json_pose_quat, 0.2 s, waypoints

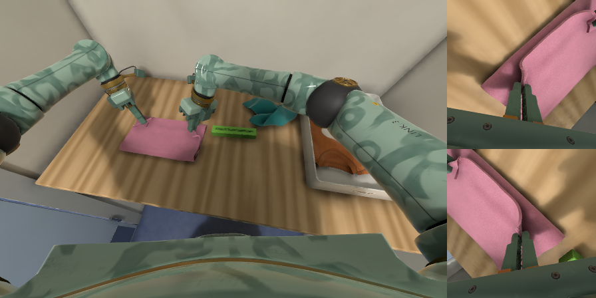R 514 98 36, -13 37 -92, 61 -70 -37, 4. L 555 282 36, -27 -29 -92, -83 -41 38, 5. Base. Camera 163 -2 485, 50 -2 -87, -3 -100 0
{"right": {"position": [0.514, 0.098, 0.036], "rotation": [0.202, -0.923, -0.328, -0.001], "gripper": 0.004}, "left": {"position": [0.555, 0.282, 0.036], "rotation": [0.199, 0.839, -0.505, -0.044], "gripper": 0.005}, "base": [0.000, 0.000, 0.000]}

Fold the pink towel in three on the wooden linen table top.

{"right": {"position": [0.513, 0.097, 0.035], "rotation": [0.200, -0.921, -0.334, 0.000], "gripper": 0.003}, "left": {"position": [0.556, 0.282, 0.035], "rotation": [0.197, 0.840, -0.504, -0.042], "gripper": 0.002}}
